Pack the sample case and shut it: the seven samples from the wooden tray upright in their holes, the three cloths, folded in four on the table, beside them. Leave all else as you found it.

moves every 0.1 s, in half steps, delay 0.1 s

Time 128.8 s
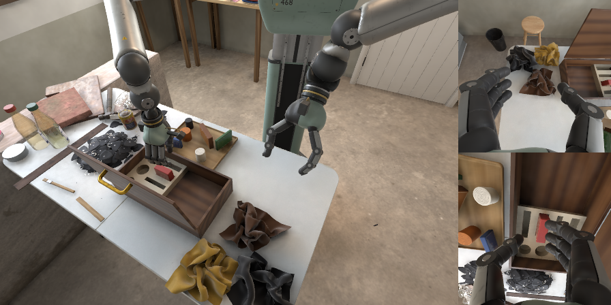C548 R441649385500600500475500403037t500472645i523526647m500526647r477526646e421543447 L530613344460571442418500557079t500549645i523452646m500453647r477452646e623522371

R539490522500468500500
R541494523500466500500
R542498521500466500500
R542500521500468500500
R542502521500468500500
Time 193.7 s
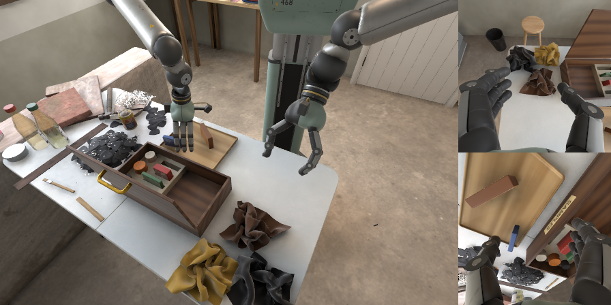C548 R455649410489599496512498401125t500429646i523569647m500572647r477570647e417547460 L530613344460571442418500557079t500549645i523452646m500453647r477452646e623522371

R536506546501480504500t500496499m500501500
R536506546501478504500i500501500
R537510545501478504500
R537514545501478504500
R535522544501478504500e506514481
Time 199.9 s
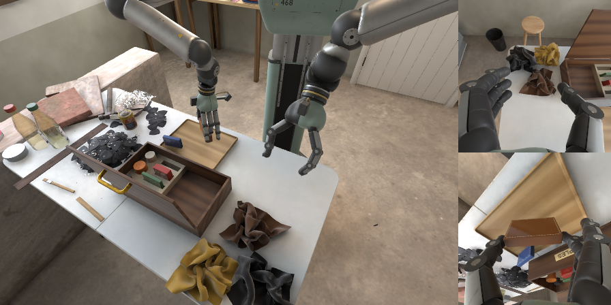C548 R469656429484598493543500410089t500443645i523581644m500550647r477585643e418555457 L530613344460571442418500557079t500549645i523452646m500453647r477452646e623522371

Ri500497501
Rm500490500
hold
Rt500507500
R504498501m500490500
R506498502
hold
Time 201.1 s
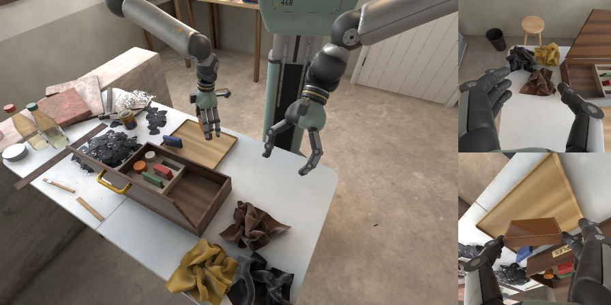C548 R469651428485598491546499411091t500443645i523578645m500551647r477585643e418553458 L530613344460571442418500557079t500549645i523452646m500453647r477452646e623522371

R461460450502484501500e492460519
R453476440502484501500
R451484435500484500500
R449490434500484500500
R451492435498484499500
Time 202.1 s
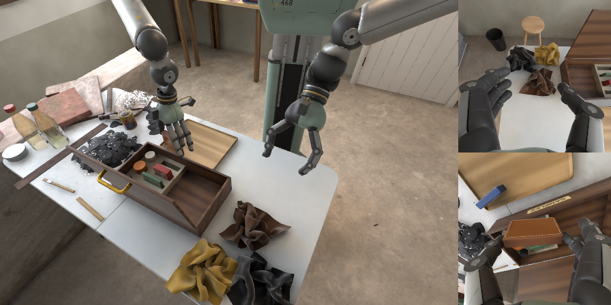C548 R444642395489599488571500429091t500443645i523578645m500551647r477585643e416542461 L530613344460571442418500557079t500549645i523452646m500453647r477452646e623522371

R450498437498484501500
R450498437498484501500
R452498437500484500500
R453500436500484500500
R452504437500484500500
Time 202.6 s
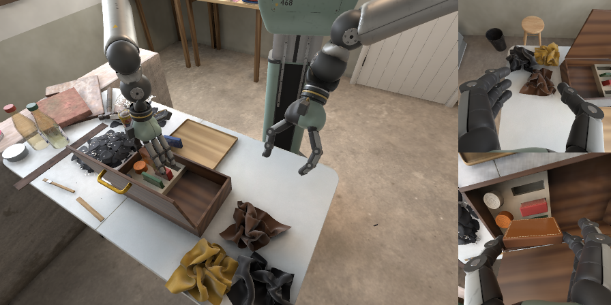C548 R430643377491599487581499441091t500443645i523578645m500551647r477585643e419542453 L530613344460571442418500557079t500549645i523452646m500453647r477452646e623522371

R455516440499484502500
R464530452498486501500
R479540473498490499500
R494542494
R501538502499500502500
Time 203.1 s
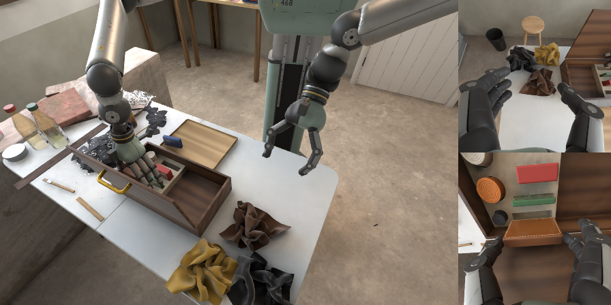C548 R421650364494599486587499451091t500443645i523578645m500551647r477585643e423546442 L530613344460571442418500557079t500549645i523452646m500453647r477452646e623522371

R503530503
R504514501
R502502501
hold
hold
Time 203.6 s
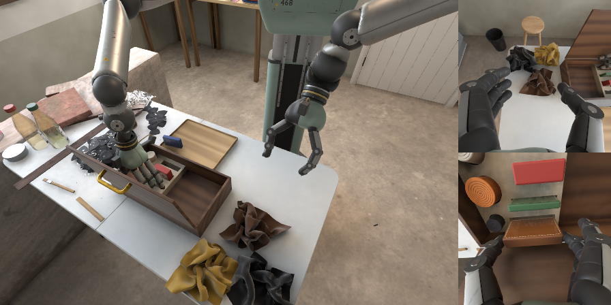C548 R420656364493599486587499451091t500443645i523578645m500551647r477585643e425549440 L530613344460571442418500557079t500549645i523452646m500453647r477452646e623522371

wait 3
R503494503
hold
R501496502
hold
hold
R502502501
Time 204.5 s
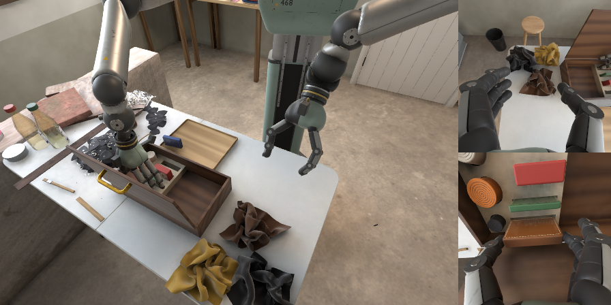C548 R420656364493599486587499451091t500443645i523578645m500551647r477585643e424549440 L530613344460571442418500557079t500549645i523452646m500453647r477452646e623522371

R502506499
R502506501498500501500
R503504503
R503504503
R502504501
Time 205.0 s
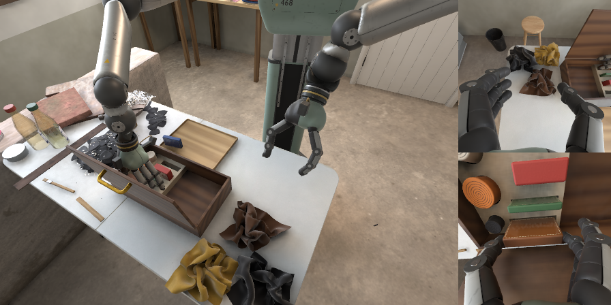C548 R420658364492599485587499451091t500443645i523578645m500551647r477585643e424550440 L530613344460571442418500557079t500549645i523452646m500453647r477452646e623522371

R502506501
R502506501
hold
hold
hold
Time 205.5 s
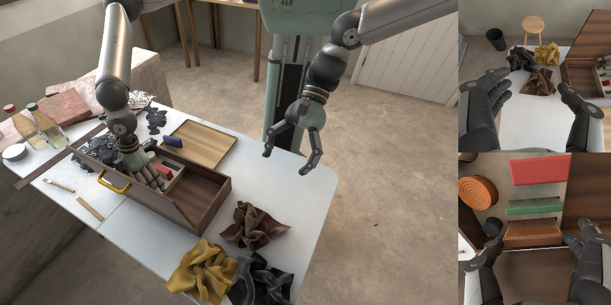C548 R420660364492599485587499451091t500443645i523578645m500551647r477585643e425551440 L530613344460571442418500557079t500549645i523452646m500453647r477452646e623522371

R503500503
R503502503
R502504501
R502502501
hold
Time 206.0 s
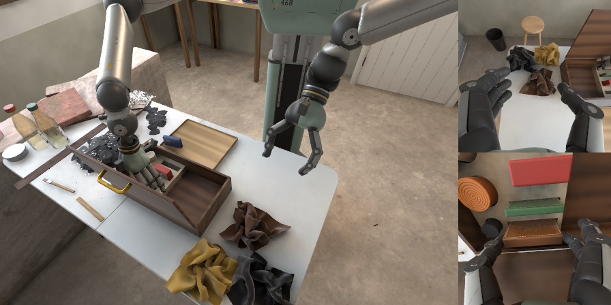C548 R420661364492599485587499451091t500443645i523578645m500551647r477585642e425551440 L530613344460571442418500557079t500549645i523452646m500453647r477452646e623522371

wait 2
Rt500504500m500495500r500501500
Rt500500499m500500501
Rt500499500m500501500
Rr500498501
Rt500499501m500500499r500497502
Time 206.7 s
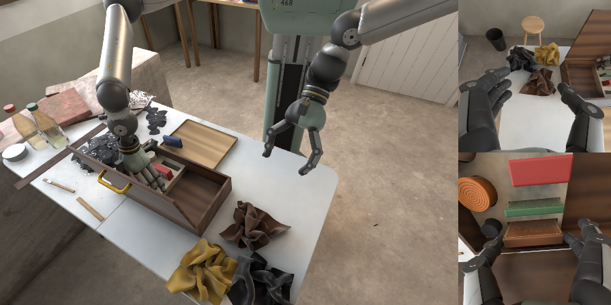C548 R420661364493599485587499451094t500441644i523578645m500553647r477586642e425552440 L530613344460571442418500557079t500549645i523452646m500453647r477452646e623522371

Rt500499501i500502499m500501500r500501500
Rt500494501i500505498m500505500r500501500
Rt500491500i500513493m500510500r500508495
Ri500514492r500515489
Rt500496500i500513491m500505500r500511492
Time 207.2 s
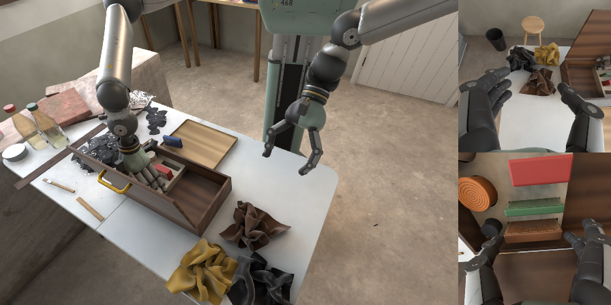C548 R420661364493599485587499451108t500434645i523586641m500560647r477590640e425552440 L530613344460571442418500557079t500549645i523452646m500453647r477452646e623522371

Rt500499500i500512491r500508493
Rt500501500i500509493r500505495
Rt500502500i500507495
Rt500503500r500504496
Rt500503500i500502498r500506494
hold
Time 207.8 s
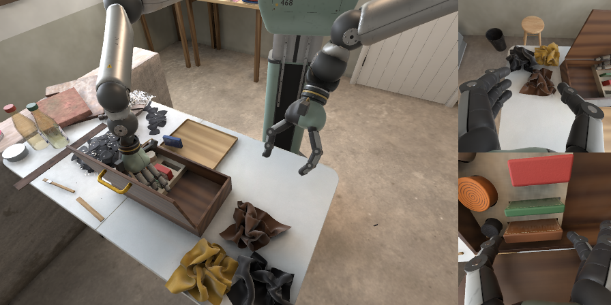C548 R420661364492599485587499451112t500434645i523602630m500563647r477598633e425552440 L530613344460571442418500557079t500549645i523452646m500453647r477452646e623522371

hold
R503486503r500504496
R503474503
R505462506
R506462508
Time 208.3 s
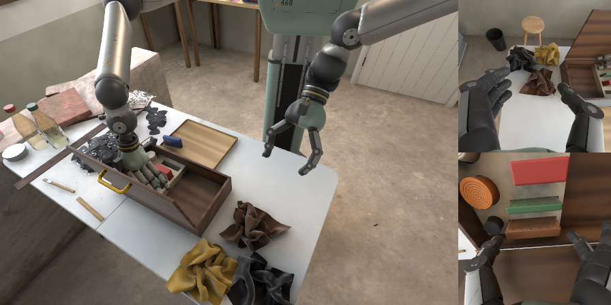C548 R421658364492599485587499451110t500435645i523602629m500563647r477599633e424550440 L530613344460571442418500557079t500549645i523452646m500453647r477452646e623522371

R505472504
Rr500504496
hold
hold
R501498502
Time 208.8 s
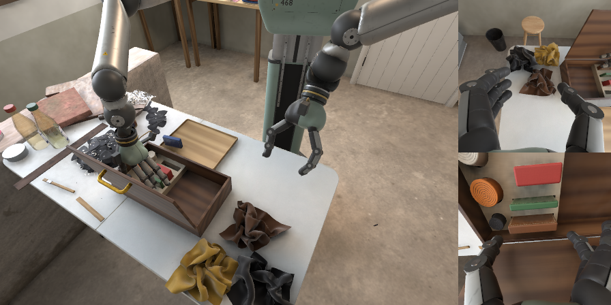C548 R421653364492599485587499451110t500436645i523602629m500563647r477598633e423548442 L530613344460571442418500557079t500549645i523452646m500453647r477452646e623522371

R503494505t500501500m500498500
R507482517502498499500t500504500m500495500e498486499
R514470529505496497500
R519466554507496496500t500504500m500496500
R521472575509494497500t500501500m500499500
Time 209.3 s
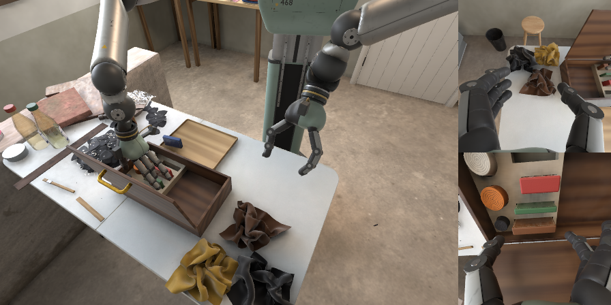C548 R423650369494599487588499453102t500439645i523602629m500559647r477598633e422545444 L530613344460571442418500557079t500549645i523452646m500453647r477452646e623522371

R521482584511494497500t500501500i500500501m500494501r500504497
R521490588512494495500t500498499m500499500r500505496
R521496588512494495500t500500499
R521500590512494495500t500501500
R521504590512494495500t500502500
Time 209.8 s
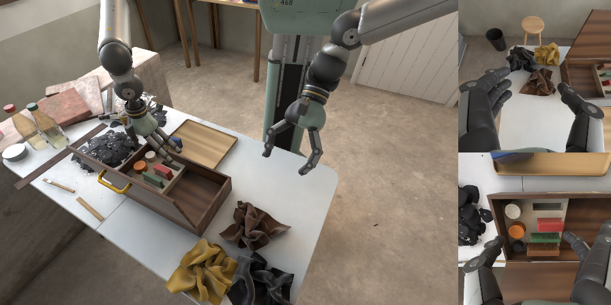C548 R428647392498600497591501458100t500439645i523602629m500557647r477602630e417543459 L530613344460571442418500557079t500549645i523452646m500453647r477452646e623522371

R519508587510494495500
R519514587512494495500i500500499e494500542
R519522583512494495500e496500534
R518538572512494495500i500501499
R517552562510494495500
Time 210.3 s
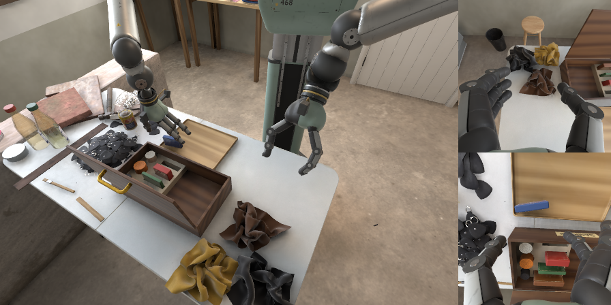C548 R432651416502600507593501463099t500441645i523601630m500557647r477602630e414544472 L530613344460571442418500557079t500549645i523452646m500453647r477452646e623522371

R513552546510496495500
R510540528
R507520512502498499500
hold
hold
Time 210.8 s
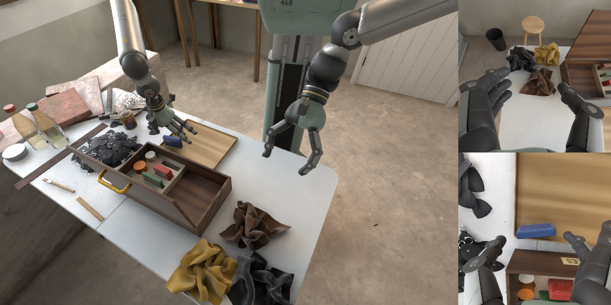C548 R435662424505599513594500466098t500441645i523603629m500557647r477602630e414547473 L530613344460571442418500557079t500549645i523452646m500453647r477452646e623522371

R506506502500498500500
R508516500500496500500
R506524500
R502524499
R502518501
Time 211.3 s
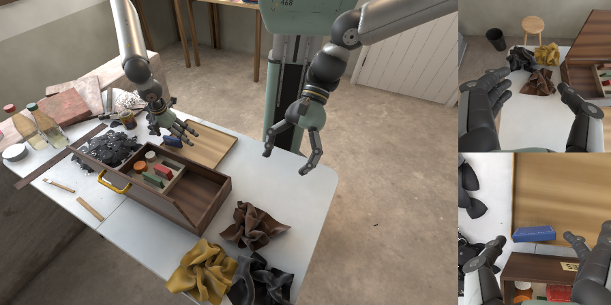C548 R435666424505599513595500468098t500441645i523603629m500557647r477602630e415549471 L530613344460571442418500557079t500549645i523452646m500453647r477452646e623522371

R502512501
hold
R501500502
hold
hold
Rt500502500m500498500
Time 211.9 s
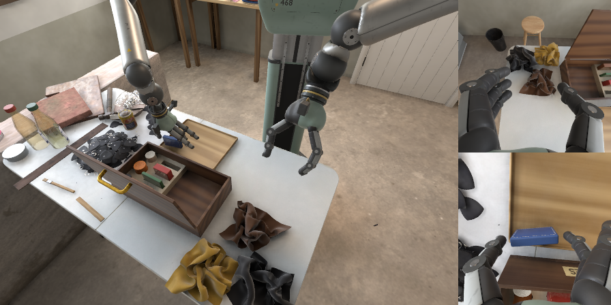C548 R435668424505599513595500468098t500441645i523603629m500557647r477602630e415550469 L530613344460571442418500557079t500549645i523452646m500453647r477452646e623522371

Rt500505500m500495500
Rt500508500m500492500
Rt500511500m500489500
Rt500509500m500488500
Rt500507500m500495500
Rt500505500m500495500
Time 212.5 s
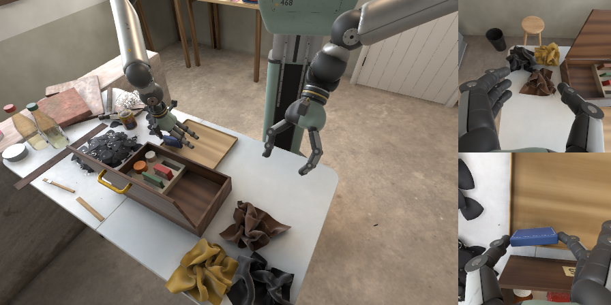C548 R435668424505599513595500468076t500451645i523603629m500545647r477602630e415550469 L530613344460571442418500557079t500549645i523452646m500453647r477452646e623522371

Rt500496500i500499501r500501499
Rt500499500i500495504m500490499r500499501
Rt500501500i500494505m500489499r500494505
Rt500506500i500494505m500488499r500492507
Rt500510500i500494505r500492506
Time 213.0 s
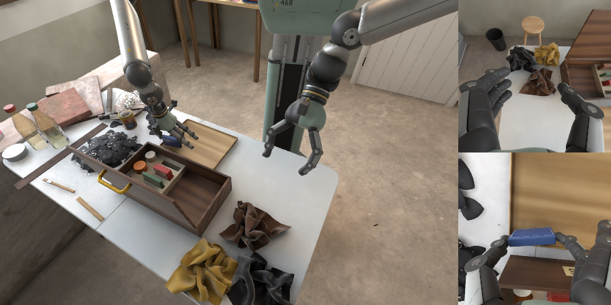C548 R435668424505599513595500468074t500449645i523598633m500541646r477599633e415550469 L530613344460571442418500557079t500549645i523452646m500453647r477452646e623522371

Ri500494505r500493505
Ri500493505
Rt500508500i500493504m500489499r500499501
hold
Ri500494504
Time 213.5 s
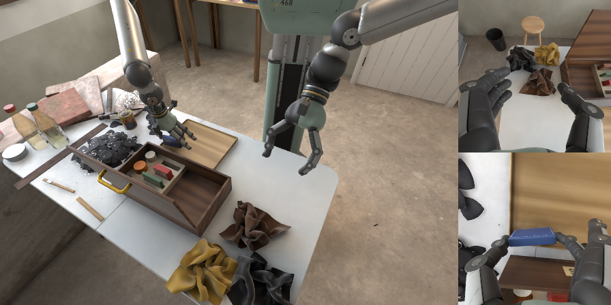C548 R435668424505599513595500468073t500450645i523588640m500541646r477588641e415550469 L530613344460571442418500557079t500549645i523452646m500453647r477452646e623522371

Ri500493504
hold
Ri500502499
hold
hold
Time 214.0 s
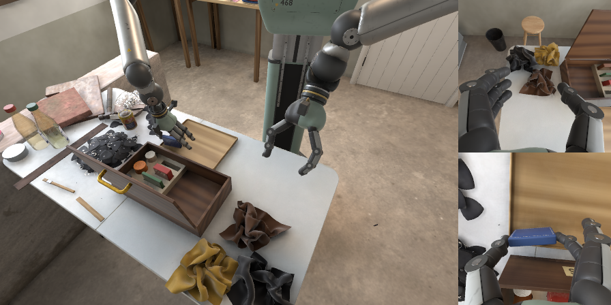C548 R435668424505599513595500468073t500450645i523584643m500541646r477589640e415550469 L530613344460571442418500557079t500549645i523452646m500453647r477452646e623522371

Ri500505497
hold
hold
Ri500503498
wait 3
R502492501
R502486501
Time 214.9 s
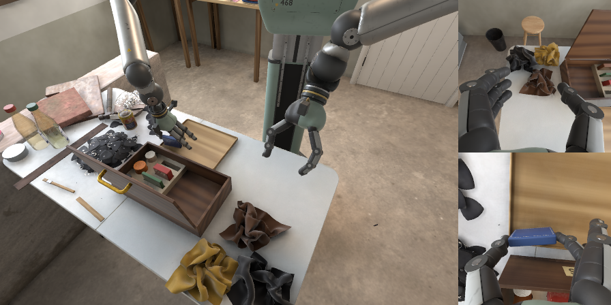C548 R435668424505599513595500468073t500450645i523592638m500541646r477589640e415550469 L530613344460571442418500557079t500549645i523452646m500453647r477452646e623522371

R502476501
R504468501
R504464501
R502462499500502500500
R504452495500506500500
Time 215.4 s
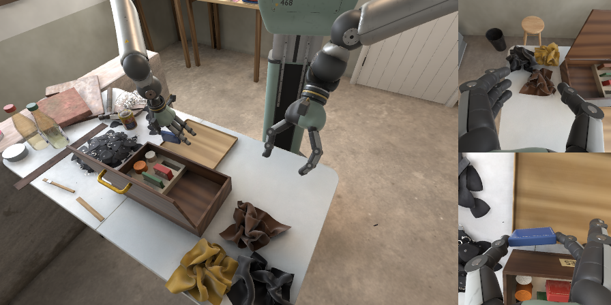C548 R435661424505599513595500467073t500450645i523592638m500541646r477589640e414548472 L530613344460571442418500557079t500549645i523452646m500453647r477452646e623522371

R502442492502508501500
R505440485502508501500e498480491
R506444473499508502500
R507458456499506502500
R507474448502506501500
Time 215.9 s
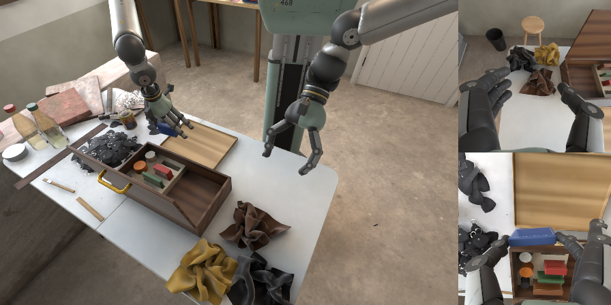C548 R436647419505599513592501461073t500450645i523592638m500541646r477589640e414543473 L530613344460571442418500557079t500549645i523452646m500453647r477452646e623522371

R508484440502508501500
R508492440502508501500
R508498440500506500500
R508502440500506500500
R507510442499508502500
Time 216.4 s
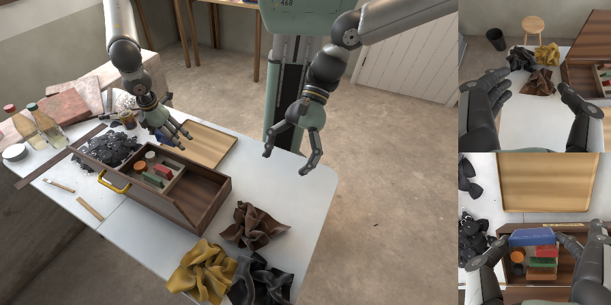C548 R438645402506599514589501455073t500450645i523592638m500541646r477589640e417543458 L530613344460571442418500557079t500549645i523452646m500453647r477452646e623522371

R507518448499508502500
R507524462500506500500
R506524479500504500500
R504512493
R502502501
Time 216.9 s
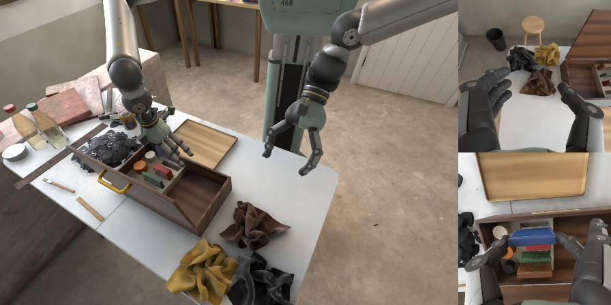C548 R439650391506599514587502450073t500450645i523592638m500541646r477589640e421546446 L530613344460571442418500557079t500549645i523452646m500453647r477452646e623522371

hold
hold
Ri500502499
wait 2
Ri500502499
Ri500502499
hold
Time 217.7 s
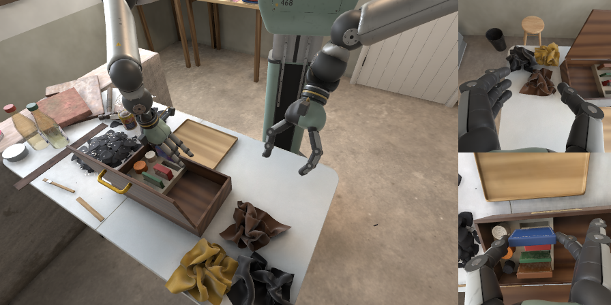C548 R439651391506599514587502450073t500450645i523593637m500541646r477589640e421546446 L530613344460571442418500557079t500549645i523452646m500453647r477452646e623522371

Ri500502499
hold
hold
R504508501
R504520501499498498500e505506491
R504530501e507508485
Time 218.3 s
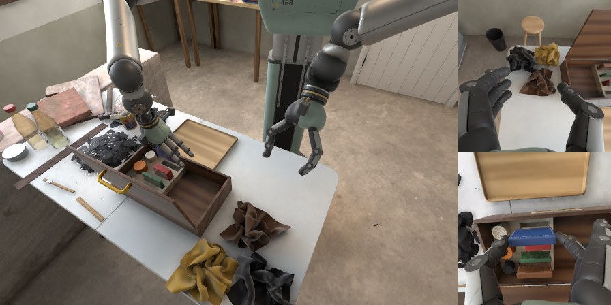C548 R439651391506599514587502450073t500450645i523595635m500541646r477589640e422546446 L530613344460571442418500557079t500549645i523452646m500453647r477452646e623522371

R502532501
R504528501
R501520502
R502512501
R504506501
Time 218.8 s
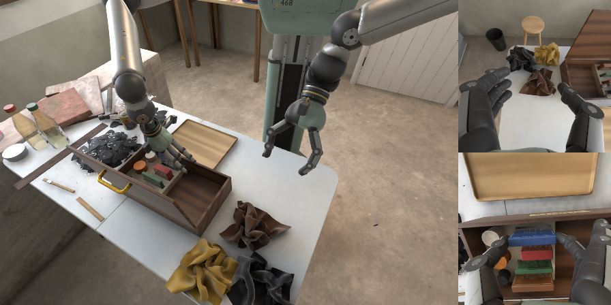C548 R439659391507599513587500451073t500450645i523595635m500541646r477589640e423549443 L530613344460571442418500557079t500549645i523452646m500453647r477452646e623522371

hold
R501498502
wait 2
R501500502
R501502502
R501502502
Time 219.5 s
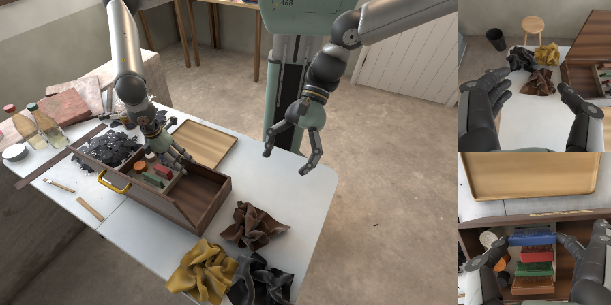C548 R439661391507599513587500451073t500450645i523595635m500541646r477589640e423550443 L530613344460571442418500557079t500549645i523452646m500453647r477452646e623522371

R502504501
R502506501
R502504501
hold
hold
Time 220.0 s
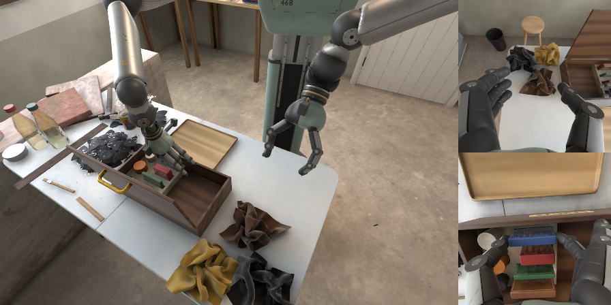C548 R439663391507599513587500451073t500450645i523596635m500541646r477589640e423550443 L530613344460571442418500557079t500549645i523452646m500453647r477452646e623522371

R503498503499500502500
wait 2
Rt500506500i500501499m500492499
Rt500502500m500497500
Rt500499500i500500501m500501500
hold
Rt500499500i500499501
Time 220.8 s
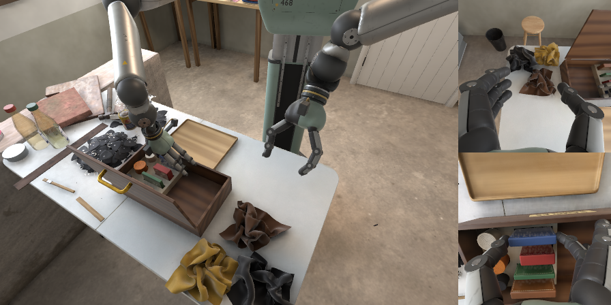C548 R439663391507599513587501451075t500449645i523597634m500542646r477589640e423550443 L530613344460571442418500557079t500549645i523452646m500453647r477452646e623522371

R502498501t500499500m500501500
Rt500497500m500503500
Rt500493500i500502498m500509500r500504497
Rt500492500i500504497m500512500r500507495
Rt500495500m500509500
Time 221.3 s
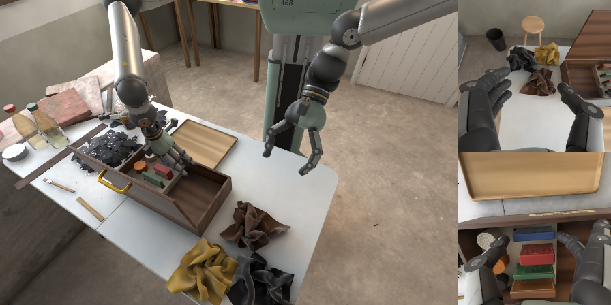C548 R439663391507599513587501451082t500446645i523596635m500546647r477589640e423550443 L530613344460571442418500557079t500549645i523452646m500453647r477452646e623522371

Rt500498500i500505495r500507494
Rt500501500i500505496r500505495
Rr500507494
Rr500508493
Ri500504497
Rr500503497
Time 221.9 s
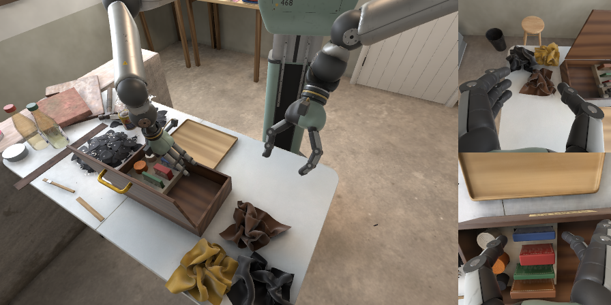C548 R439663391506599513587501451094t500443645i523600631m500555647r477599632e423550443 L530613344460571442418500557079t500549645i523452646m500453647r477452646e623522371

Rr500502498
Ri500501499r500503498
hold
Rr500502498
hold
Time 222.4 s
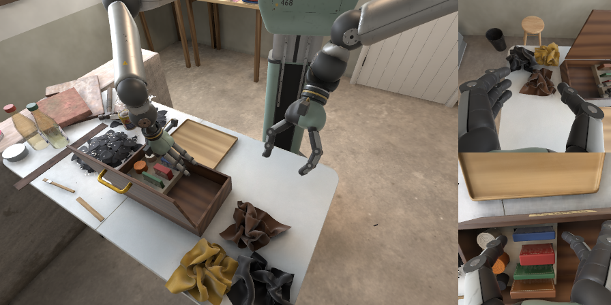C548 R439663391506599513587501451094t500443645i523603629m500555647r477602630e423550443 L530613344460571442418500557079t500549645i523452646m500453647r477452646e623522371

R501496502 Lt500497500i500502500m500501500r500502500
R501486502 L504506499502498499500t500494500i500505500m500505500r500506500
R502474501 L505516497507494496500t500490500i500509500m500508500r500509500
R504460501 L506526495514492496500t500490500i500511500m500511500r500511500
R503452503 L507532492516490494500t500491500i500512500m500511500r500511500
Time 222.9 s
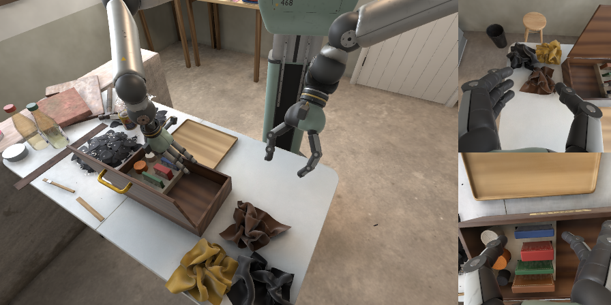C548 R439659391506599513587501451094t500443645i523603629m500555647r477603629e423549444 L530615343463574444416499555067t500543645i523458646m500458647r477459646e622522370

R506452500500492500500 L509536492518488495500t500495500i500505500m500505500r500505500
R513456500498484499500 L507536492519488493500t500495500i500505500m500505500r500505500
R525454499496476499500 L507534492517488493500t500495500i500503500m500504500
R539452497496470499500 L507534492517488493500t500494499m500504499r500503500
R554462495496468501500e505480483 L507534492518488495500t500499500i500501500m500501500r500501500
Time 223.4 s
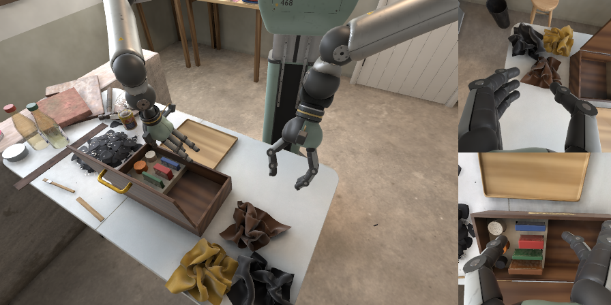C548 R442647391505599512593499463094t500443645i523603629m500555647r477603629e421544446 L532626341473584453411496545050t500535645i523467647m500467647r477467646e618527369

R565476493496468501500e511478472 L507536492518488495500t500497500i500502500m500502500r500502500
R571488494496468499500e517476465 L509536490519488493500t500500501i500501500m500501500r500501500
R571494494496466499500 L507534490517488493500t500499500m500501500
R571498494496466499500 L505536491517488493500
R569500494496468499500 L505536491516488494500
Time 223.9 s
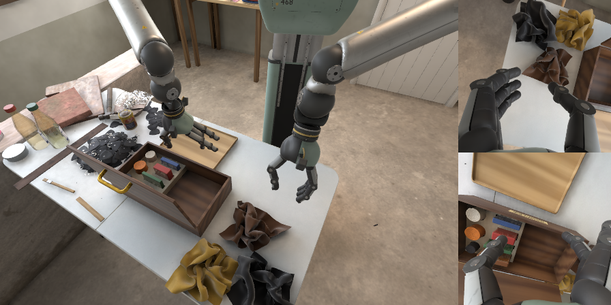C548 R459643389502600509600498494094t500443645i523603629m500555647r477603629e424539440 L534636338483592466406495533045t500532645i523469647m500469647r477469646e612532369

R570500490496468499500 L505536491518488495500
R569500487496468501500 L505534491518490495500t500501500
R571500486494468500500e533496454 L503536490517490493500
R569502485494468498500 L503536490517488493500
R567502485496468499500 L503536490517488493500
